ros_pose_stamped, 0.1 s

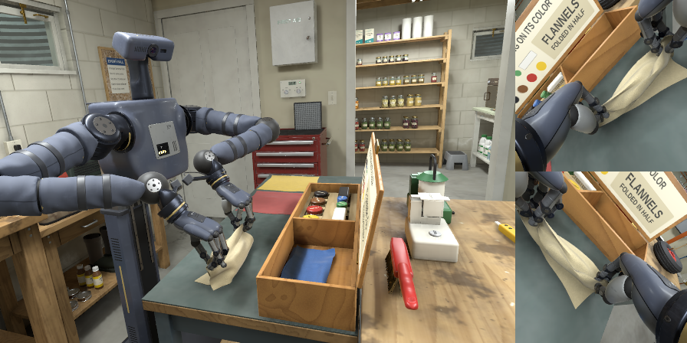R 442 -275 42, 3 0 -100, 94 34 3, 0, tips 16 43 122, 23 55 126, 4 59 124, -13 52 122, -28 87 110. L 424 -93 42, 4 1 -100, -99 14 -4, 0, tips 11 -46 118, 20 -40 122, 5 -62 124, -13 -47 122, -27 -48 110. Base. Camera 854 -855 432, -41 88 -25, 91 41 -7
right_pose: {position: {x: 0.4423, y: -0.2746, z: 0.0418}, orientation: {x: 0.573, y: 0.820, z: 0.011, w: 0.013}}
right_gripper: {position: 0.0000}
right_thumb: {thumb_x: 0.0161, thumb_y: 0.0427, thumb_z: 0.1215}
right_index: {index_x: 0.0229, index_y: 0.0549, index_z: 0.1263}
right_middle: {middle_x: 0.0038, middle_y: 0.0586, middle_z: 0.1242}
right_ring: {ring_x: -0.0127, ring_y: 0.0517, ring_z: 0.1221}
right_little: {little_x: -0.0280, little_y: 0.0872, little_z: 0.1099}
left_pose: {position: {x: 0.4241, y: -0.0929, z: 0.0425}, orientation: {x: -0.654, y: 0.756, z: -0.011, w: 0.016}}
left_gripper: {position: 0.0000}
left_thumb: {thumb_x: 0.0109, thumb_y: -0.0458, thumb_z: 0.1185}
left_index: {index_x: 0.0205, index_y: -0.0402, index_z: 0.1218}
left_middle: {middle_x: 0.0046, middle_y: -0.0616, middle_z: 0.1235}
left_ring: {ring_x: -0.0128, ring_y: -0.0473, ring_z: 0.1218}
left_little: {little_x: -0.0272, little_y: -0.0485, little_z: 0.1096}
base: {forward: 0.0000, left: 0.0000, turn_left: 0.000}

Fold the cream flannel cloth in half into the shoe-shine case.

right_pose: {position: {x: 0.4403, y: -0.2751, z: 0.0426}, orientation: {x: 0.573, y: 0.820, z: 0.011, w: 0.013}}
right_thumb: {thumb_x: 0.0188, thumb_y: 0.0668, thumb_z: 0.1091}
right_index: {index_x: 0.0189, index_y: 0.0328, index_z: 0.1160}
right_middle: {middle_x: 0.0044, middle_y: 0.0525, middle_z: 0.1210}
right_ring: {ring_x: -0.0126, ring_y: 0.0518, ring_z: 0.1217}
right_little: {little_x: -0.0268, little_y: 0.0874, little_z: 0.1098}
left_pose: {position: {x: 0.4218, y: -0.0937, z: 0.0424}, orientation: {x: -0.654, y: 0.756, z: -0.010, w: 0.016}}
left_thumb: {thumb_x: 0.0183, thumb_y: -0.0599, thumb_z: 0.1113}
left_index: {index_x: 0.0184, index_y: -0.0291, index_z: 0.1151}
left_middle: {middle_x: 0.0047, middle_y: -0.0579, middle_z: 0.1222}
left_ring: {ring_x: -0.0128, ring_y: -0.0471, ring_z: 0.1217}
left_little: {little_x: -0.0271, little_y: -0.0484, little_z: 0.1096}
